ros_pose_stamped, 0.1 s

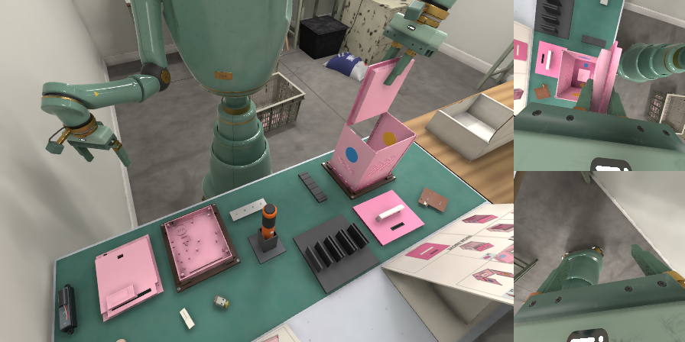R 463 -293 90, 0 0 -100, 0 -100 0, 110. L 275 449 322, 19 -27 -94, -82 -57 0, 23. Camera 859 218 637, -61 -9 -79, -15 99 1
right_pose: {position: {x: 0.4630, y: -0.2929, z: 0.0903}, orientation: {x: -1.000, y: 0.000, z: 0.000, w: 0.000}}
right_gripper: {position: 0.1100}
left_pose: {position: {x: 0.2752, y: 0.4488, z: 0.3219}, orientation: {x: 0.875, y: -0.454, z: 0.150, w: 0.079}}
left_gripper: {position: 0.0233}

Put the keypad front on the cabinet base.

right_pose: {position: {x: 0.4631, y: -0.2929, z: 0.0903}, orientation: {x: -1.000, y: 0.001, z: 0.000, w: 0.000}}
left_pose: {position: {x: 0.2745, y: 0.4488, z: 0.3177}, orientation: {x: 0.875, y: -0.454, z: 0.149, w: 0.079}}
left_gripper: {position: 0.0000}
